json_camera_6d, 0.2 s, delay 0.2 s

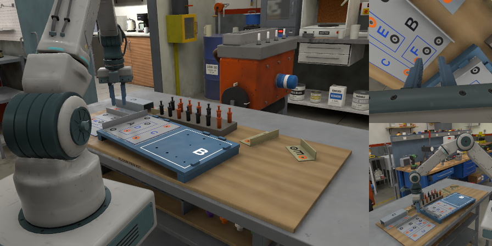R -233 -76 1093, 4 94 35, 100 -6 5, 26. Camera 1254, -5 -94 -35
{"arm": {"position": [-0.233, -0.076, 1.093], "rotation": [-0.068, -0.343, 0.937, 0.997, -0.065, 0.049], "gripper": 0.026}}

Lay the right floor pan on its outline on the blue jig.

{"arm": {"position": [-0.248, -0.086, 1.163], "rotation": [-0.692, -0.218, 0.688, 0.720, -0.267, 0.640], "gripper": 0.026}}
